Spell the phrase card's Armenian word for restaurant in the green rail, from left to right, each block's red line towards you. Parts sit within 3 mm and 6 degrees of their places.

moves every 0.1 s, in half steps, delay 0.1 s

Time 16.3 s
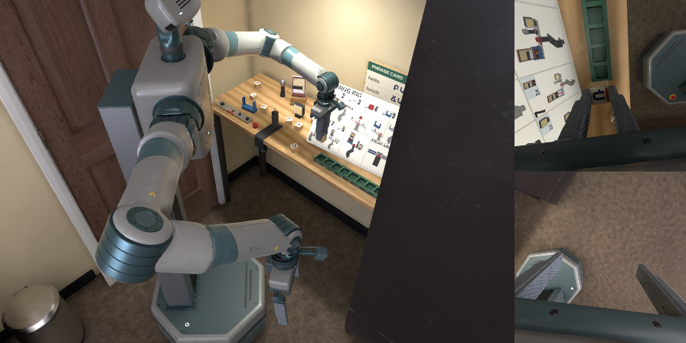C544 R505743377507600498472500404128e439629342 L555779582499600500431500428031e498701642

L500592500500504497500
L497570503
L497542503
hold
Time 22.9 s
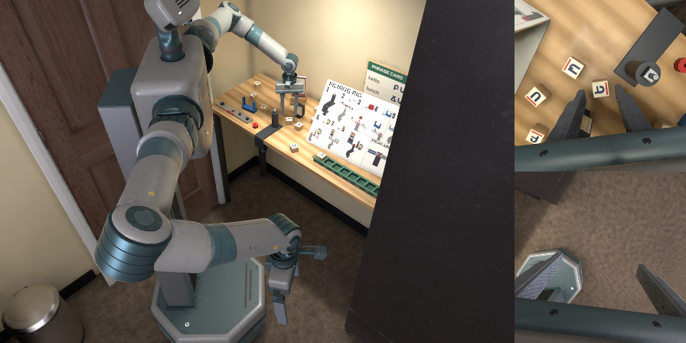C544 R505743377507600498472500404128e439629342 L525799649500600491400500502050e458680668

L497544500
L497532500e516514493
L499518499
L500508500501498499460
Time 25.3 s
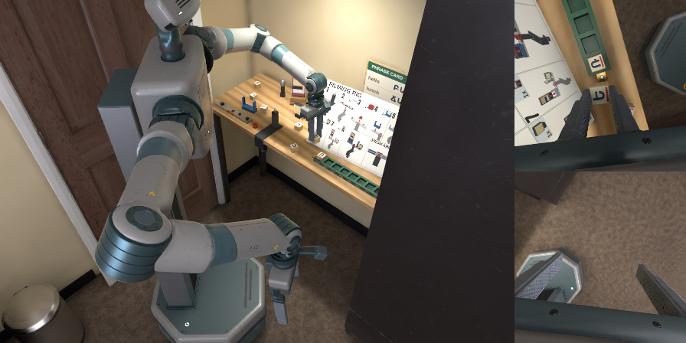C544 R505743377507600498472500404128e439629342 L551787586504600493418499443031e487698651

L567550414500476497500
L547562442500482497500
L524564470
L509554489e510524473
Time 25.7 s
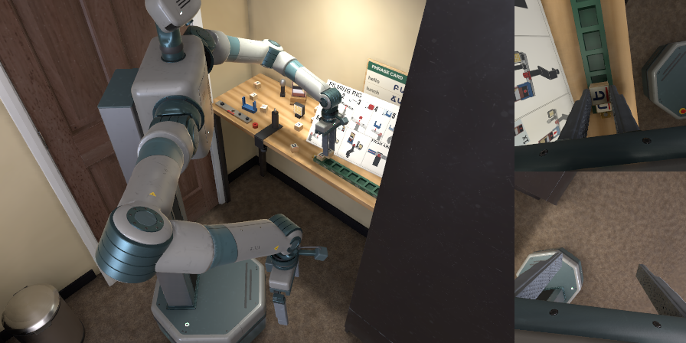C544 R505743377507600498472500404128e439628342 L562794572505600494426500432031e500708636

L500534500
hold
hold
L499500501500498500500
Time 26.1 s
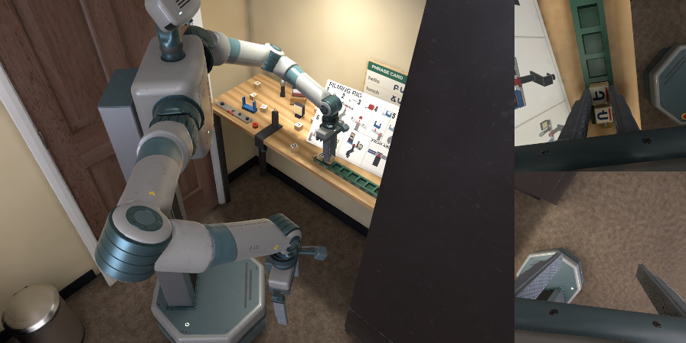C544 R505743377507600498472500404128e439628342 L564801571506600494428500431031e501711633

L499498501
hold
hold
L499500501
L497502503
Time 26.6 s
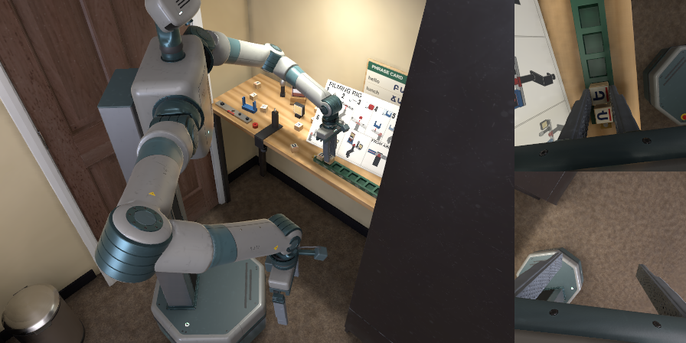C544 R505743377507600498472500404128e439628342 L564801571506600494428500430031e501711633

L496506501
L496510501
L499512501
L499514501
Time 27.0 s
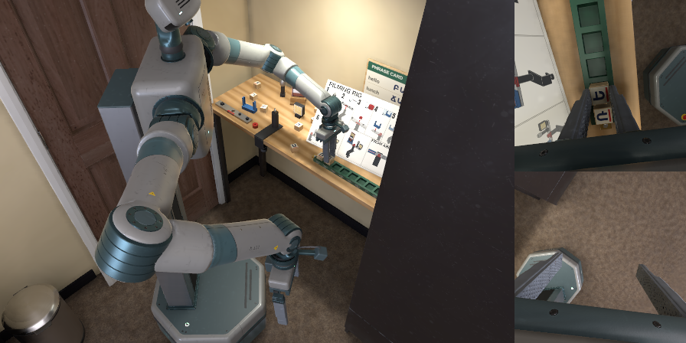C544 R505743377507600498472500404128e439628342 L564803571506600494428500430031e501711633

L499514501
L497512500
L497508500
hold
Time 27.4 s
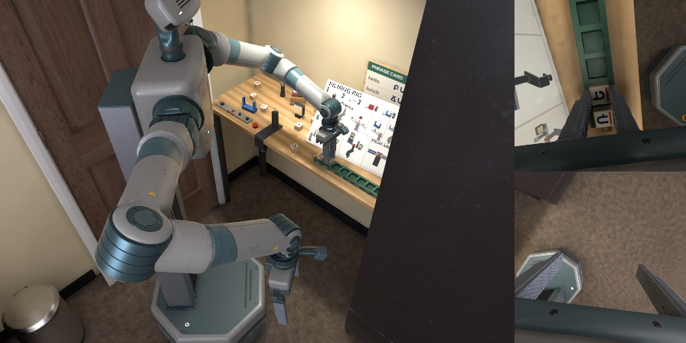C544 R505743377507600498472500404128e439628342 L564805571506600494428500430031e501713632

L499500501
hold
hold
L499500501500500500519
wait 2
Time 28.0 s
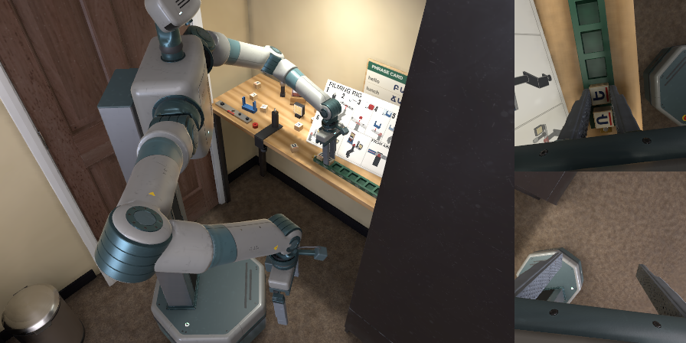C544 R505743377507600498472500404128e439628342 L564805571506600494428500430045e501713632

hold
L497486503
L497466503
L480448514500488500500
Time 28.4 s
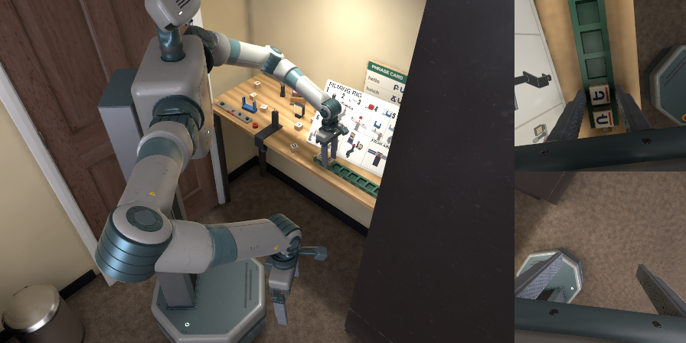C544 R505743377507600498472500404128e439628342 L564805571506600494428500430050e501713632

L450440535501470501500
L420450559503442503500
L402466574503418506500
L393482580503400509500
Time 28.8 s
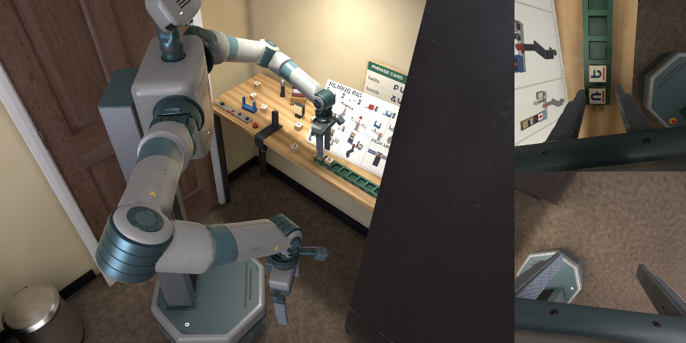C544 R505743377507600498472500404128e439628342 L555796577506600496444500417050e496709639

L393492580501392510500e422484560
L396498574501398510500e425480555
L406502567500410508500e429476550
L419504557500432506500
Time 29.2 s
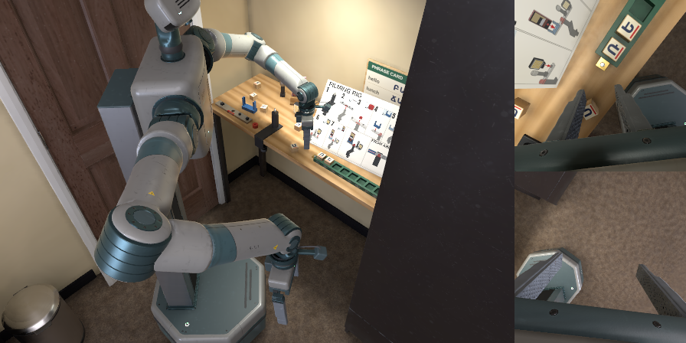C544 R505743377507600498472500404128e439629342 L540794588503600500495500400050e482706650

L436504546499452504500
L457504531500472503500
L477502517
hold
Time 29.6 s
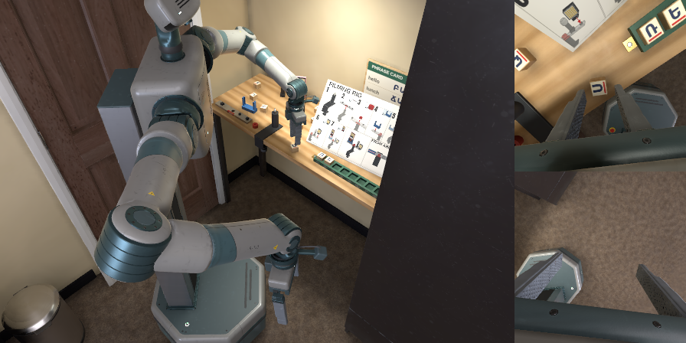C544 R505743377507600498472500404128e439629342 L528795597501600500529500404050e472702656

hold
hold
hold
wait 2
L497500503
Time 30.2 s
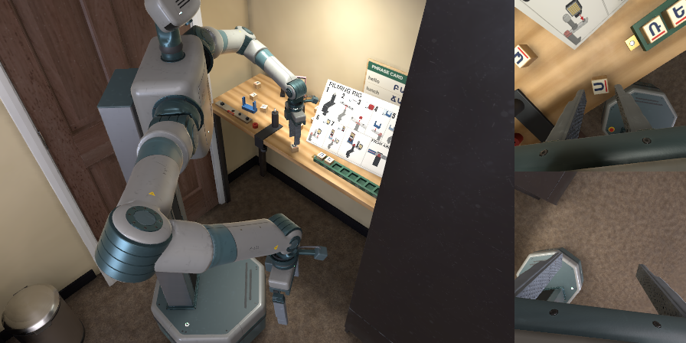C544 R505743377507600498472500404128e439629342 L527795597500600500530500405050e472702657

hold
hold
hold
L499516501
L497536500
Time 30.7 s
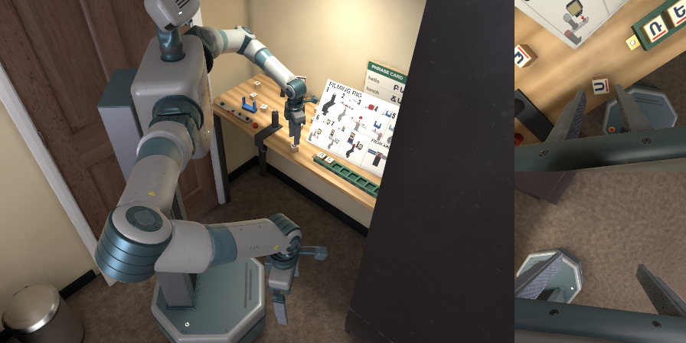C544 R505743377507600498472500404128e439629342 L527796598500600500530500405050e472702657

L497552500
L497552500
L499542499
L499532501
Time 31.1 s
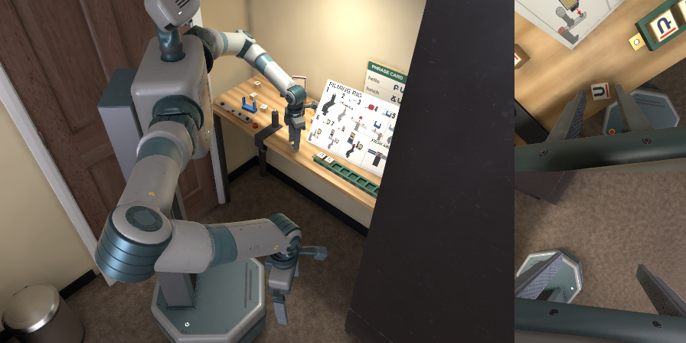C544 R505743377507600498472500404128e439629342 L527804598500600500530500405050e472705655

R497498500 L499520501
L497510500500500500460
L497502500500500500460
L497500500500500500461
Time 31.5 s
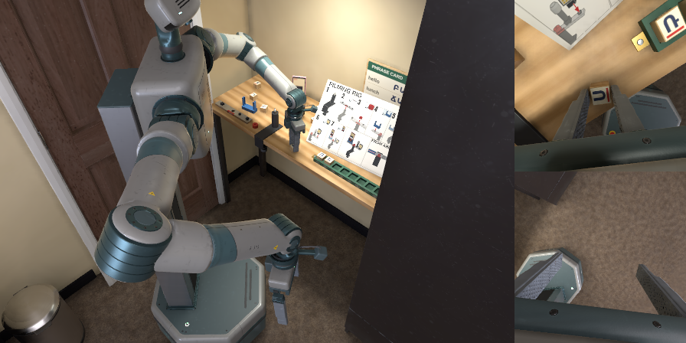C544 R505743377507600498472500404128e439629342 L527807598500600500530500404031e472708654

hold
L499496501
L499482501
L501460499
L509432492500510500500
L521416482500524500500
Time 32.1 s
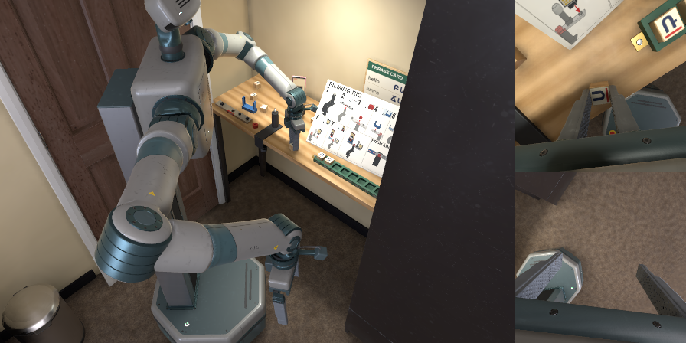C544 R505743377507600498472500404128e439629342 L527805598500600500530500405031e472707654

L551420461500544500500
L581440437499560501500
L605468416499576501500e608520433
L617486407500584500500
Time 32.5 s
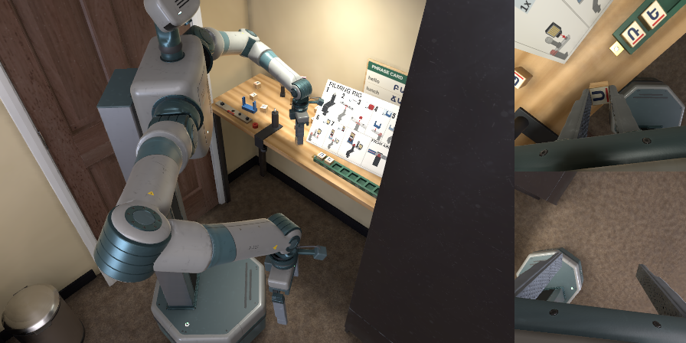C544 R505743377507600498472500404128e439629342 L534792592500600500509500400031e478704653

L618494406501588499500
L618496406501586499500
L609502412500578497500
L601512420500568497500
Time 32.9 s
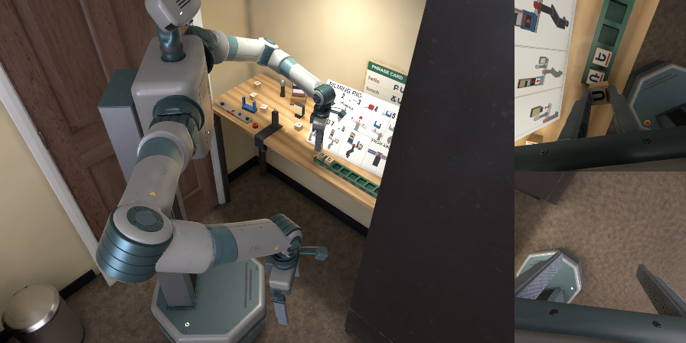C544 R505743377507600498472500404128e439629342 L554791576499600500460500408031e498708638

L577530438500552497500
L554548458500538497500
L527554479500522497500
L510548493
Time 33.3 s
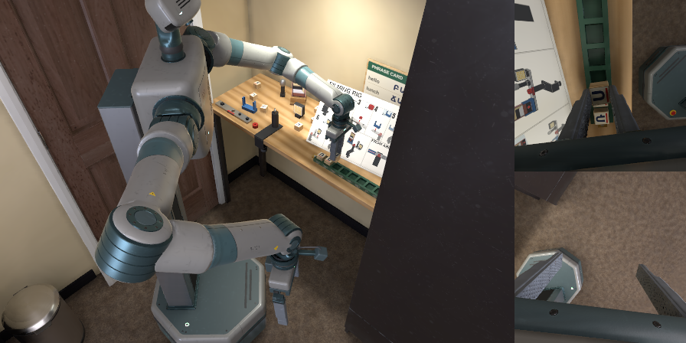C544 R505743377507600498472500404128e439628342 L569795564499600500431500427031e511710623

L500530500
hold
hold
hold
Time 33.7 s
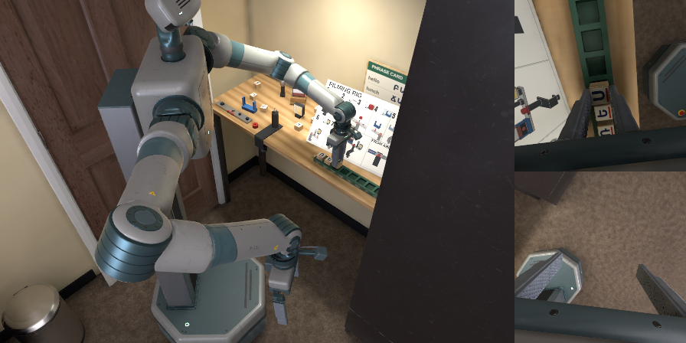C544 R505743377507600498472500404128e439628342 L571801563500600500428500431031e511713620

L499500501
L497502503
L499504504
L497506503
L497510503
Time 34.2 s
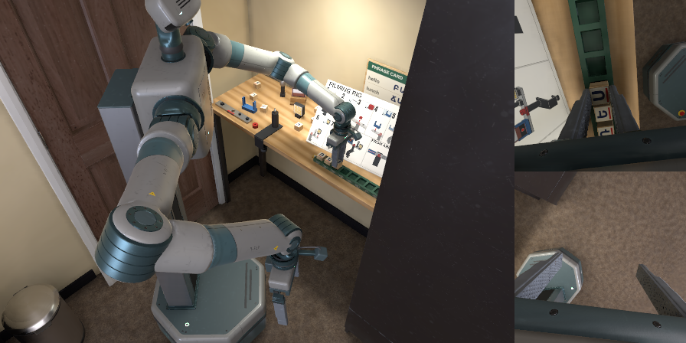C544 R505743377507600498472500404128e439628342 L571802563500600500428500431031e511713620

L499512501
L499514501
L499514501
L499512501
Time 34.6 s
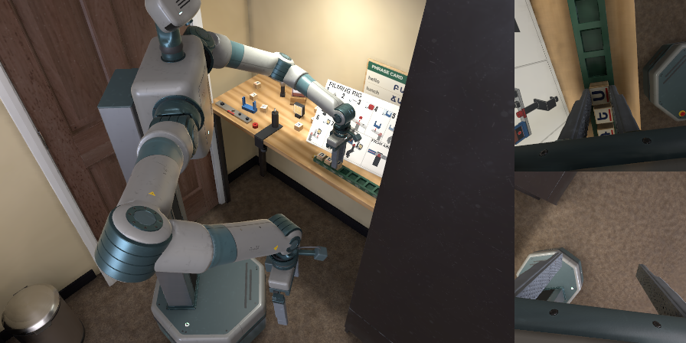C544 R505743377507600498472500404128e439628342 L571804563500600500428500431031e511714620

hold
hold
hold
L499500501500500500519
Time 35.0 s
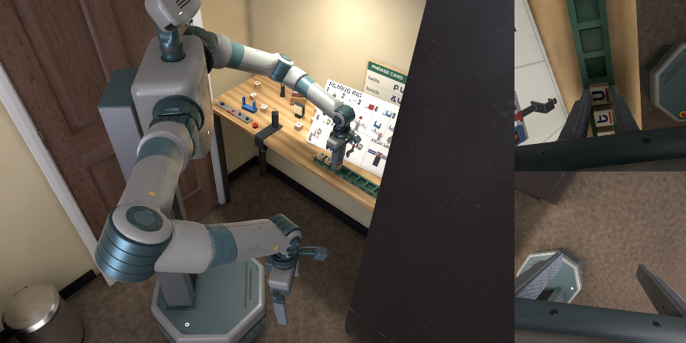C544 R505743377507600498472500404128e439628342 L571806563500600500428500431031e511715619

hold
hold
hold
L497494503
L497478503
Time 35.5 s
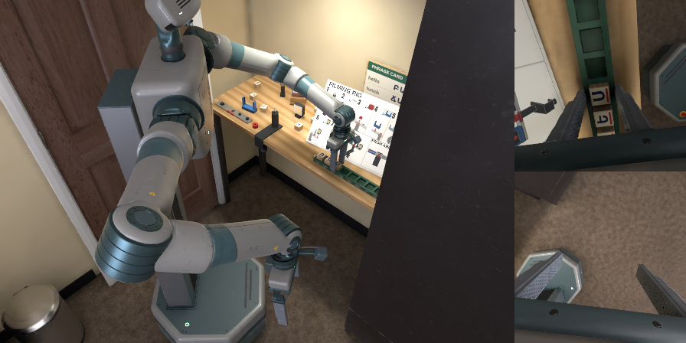C544 R505743377507600498472500404128e439628342 L571806563500600500428500431050e511715619

L499454504e508474514
L497420506
L493392516
L481372535499502501500
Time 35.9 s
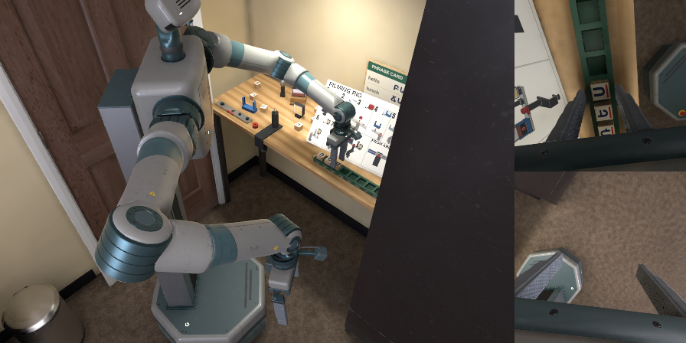C544 R505743377507600498472500404128e439628342 L571800563500600500428501431050e511712621

L468368559
L451390593
L438420620500502503500
L430456642500504503500
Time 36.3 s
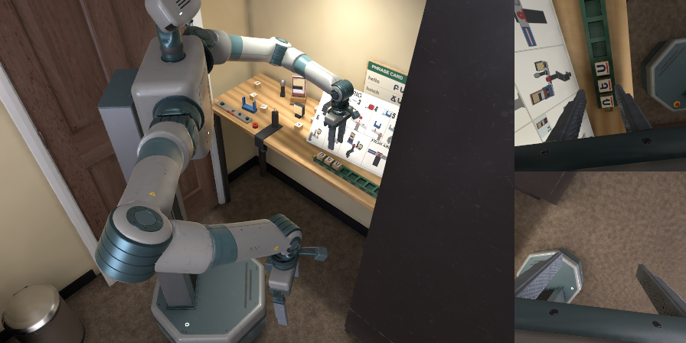C544 R505743377507600498472500404128e439628342 L567779571501600500427500431050e508702633

L425480649
L423494652500504500500e392448595
L423498652500504500500e389444587
L423498652e391440577
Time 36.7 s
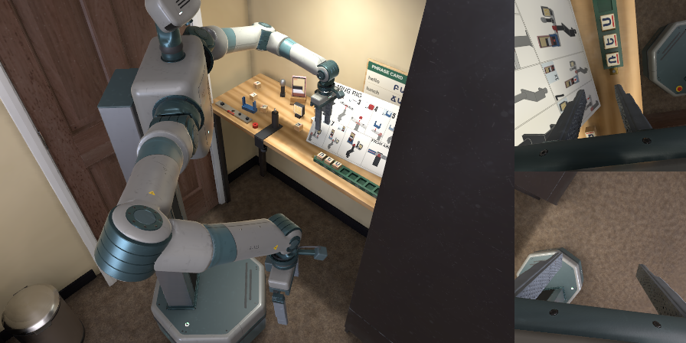C544 R505743377507600498472500404128e439628342 L555773596500600500426500433050e491693651

L424498651501504501500
L424500651501504501500
L424498651500504500500
L423498652500504500500
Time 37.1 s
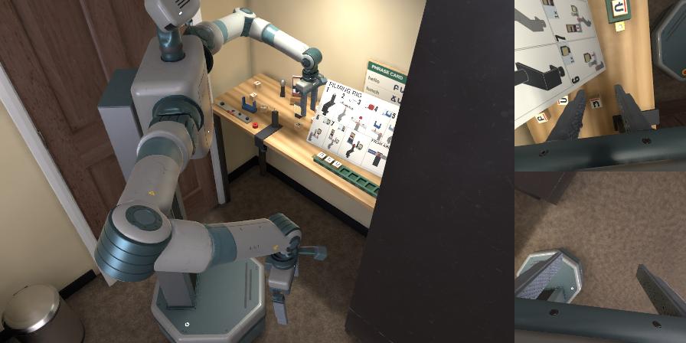C544 R505743377507600498472500404128e439628342 L544773618500600500425500434050e472683663

L424498651500504500500
L425498649500504500500
L424498651500504500500
L424498651500504500500
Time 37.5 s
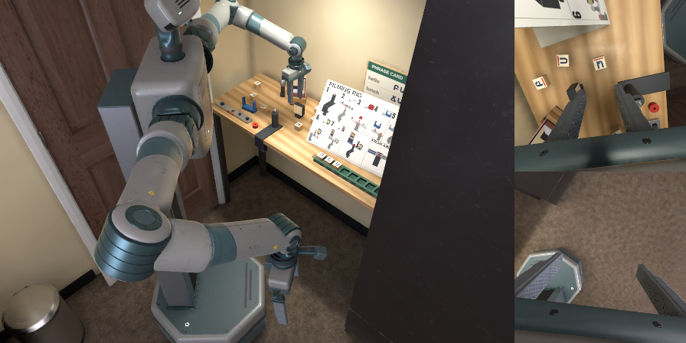C544 R505743377507600498472500404128e439629342 L529773647500600500423500436050e455672670

L424498651500504500500
L424498651500504500500
L424496651503504500500
L425496649503504500500
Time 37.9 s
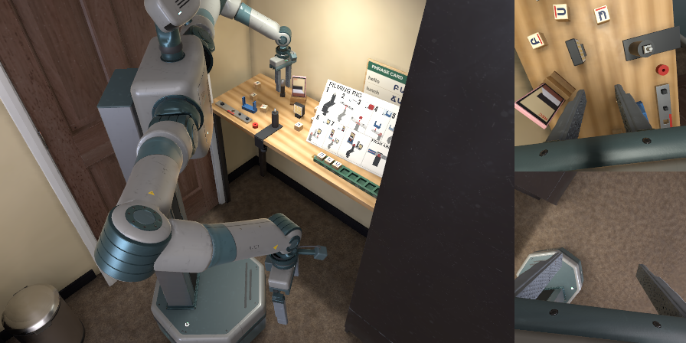C544 R505743377507600498472500404128e439629342 L517773673500600499421499438050e444662672

L424498648503504500500
L424498648500504500500
L424498651501504499500
L424504651501504499500
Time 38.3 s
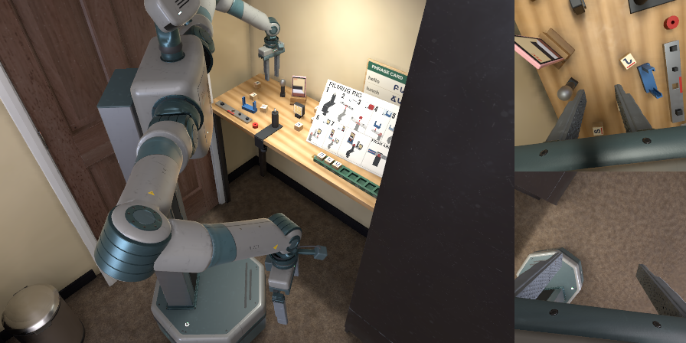C544 R505743377507600498472500404128e439629342 L504773698500600499420499440050e439658672

L425514647503504500500
L433542631
L444568609503504500500
L460588576
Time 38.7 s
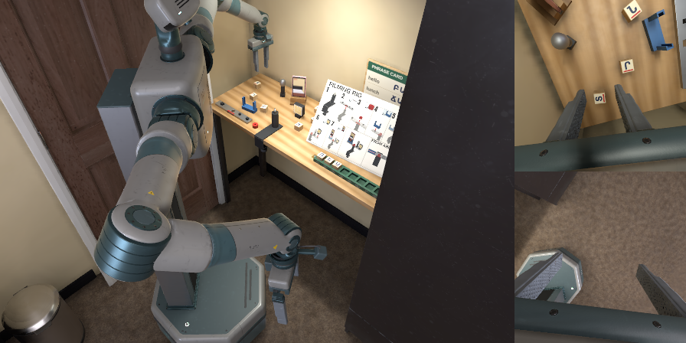C544 R505743377507600498472500404128e439629342 L492776723500600499419500442050e442663672

L474592548
L486580523
L493562507
L497538500
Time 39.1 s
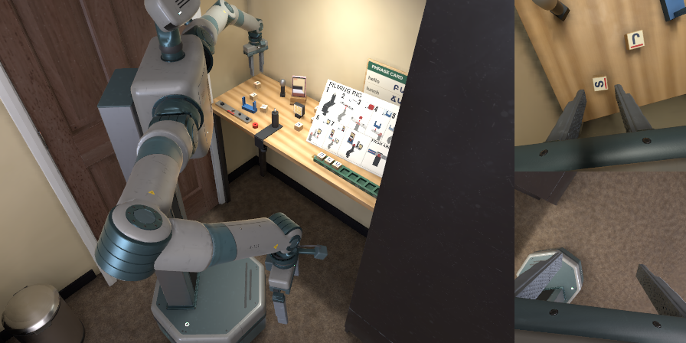C544 R505743377507600498472500404128e439629342 L486791734500600499418500443050e452680669

hold
hold
hold
hold
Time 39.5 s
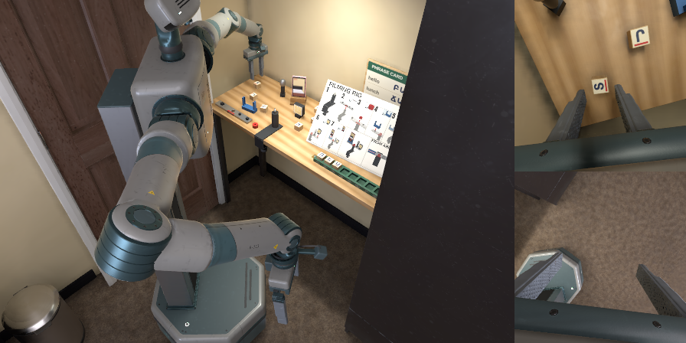C544 R505743377507600498472500404128e439629342 L486795734500600500418500443050e455686667

hold
hold
L500496497
hold
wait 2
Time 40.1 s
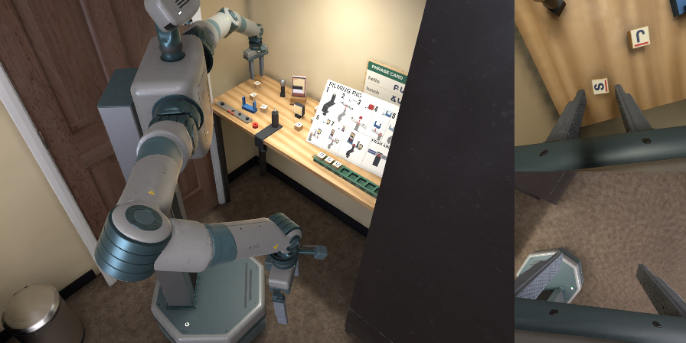C544 R505743377507600498472500404128e439629342 L486796734500600500418500443050e454686667

L497502497507502504500e503484506
L497506497513502510500
L497514497520502514500
L497518500521500513500
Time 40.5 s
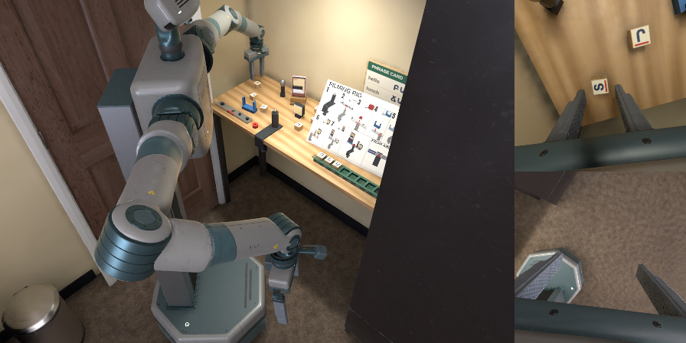C544 R505743377507600498472500404128e439629342 L486796734497600504417500444050e455684668

L499526499517500511500
L499530499511500506500
L499534499
L497530500
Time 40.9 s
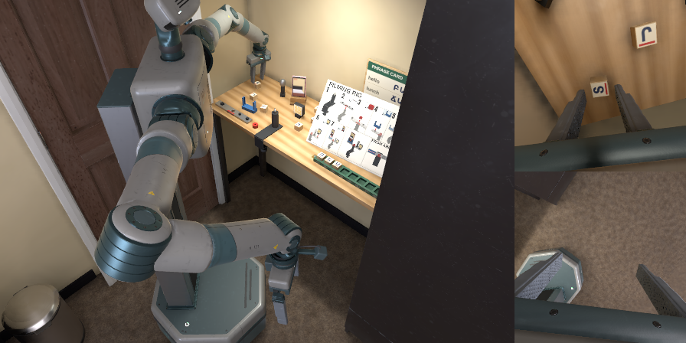C544 R505743377507600498472500404128e439629342 L486800734491599513417500444050e455683668

L497528500
L499522499
L499516499
hold
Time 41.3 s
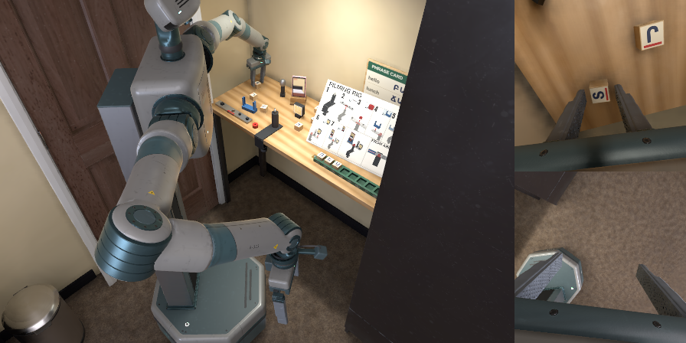C544 R505743377507600498472500404128e439629342 L486806734491599514417500444050e458688666

hold
hold
L499498499501500501460
L499498499501500501460
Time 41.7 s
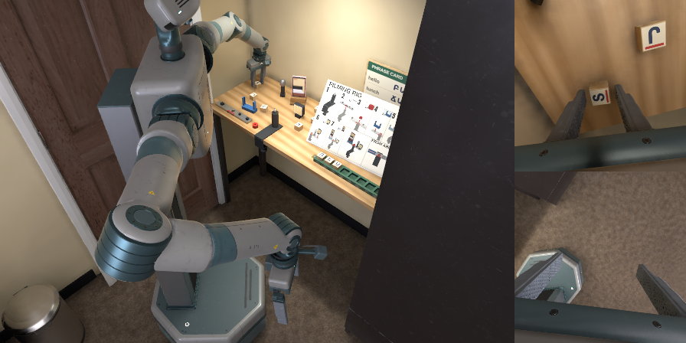C544 R505743377507600498472500404128e439629342 L486807734491599514417500444050e458690665

L499498499500500500467
hold
hold
hold
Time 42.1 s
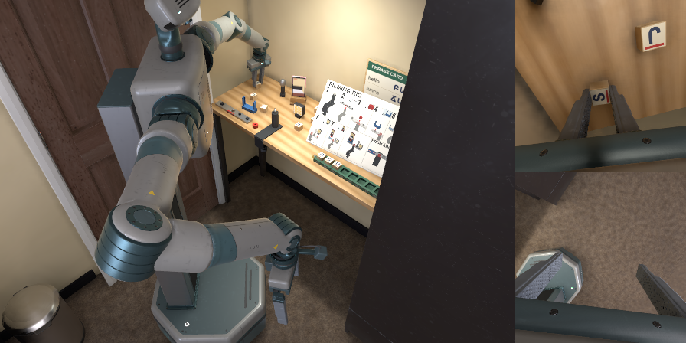C544 R505743377507600498472500404128e439629342 L486807734490599514417500444031e458690665

L499478499
L499452499
L500416494
L503390483
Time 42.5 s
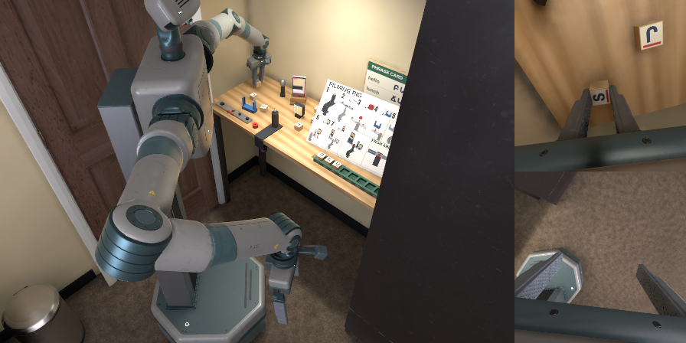C544 R505743377507600498472500404128e439629342 L486803734490598515417500444031e457687666

L513372459500498500500
L523368432
L537390398
L546422373497498500500
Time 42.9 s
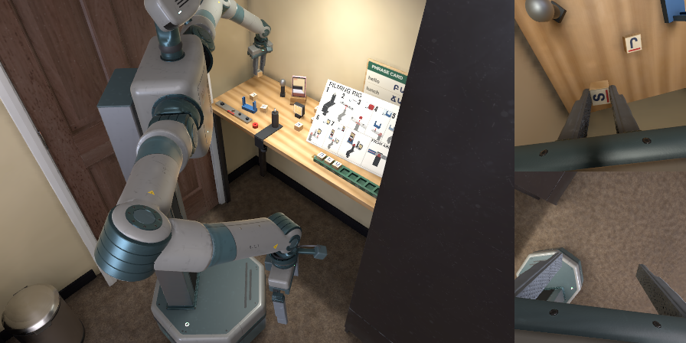C544 R505743377507600498472500404128e439629342 L489783727490598515418501443031e446668671

L555458353497496500500
L558482345
L560496342497496500500
L562500341497496500500
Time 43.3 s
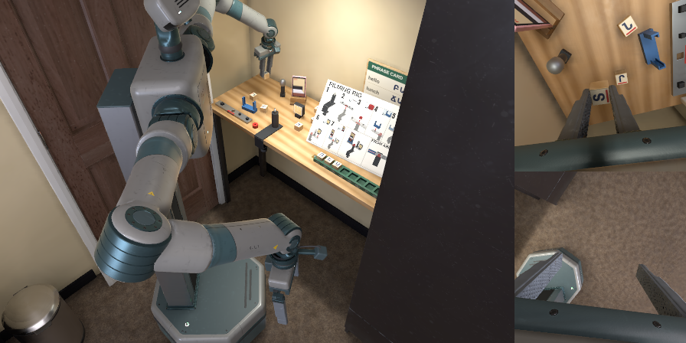C544 R505743377507600498472500404128e439629342 L498775703490598515419501442031e439659672

L560500342499496501500
L562500341499496501500
L562498343499496501500
L563500345499496499500
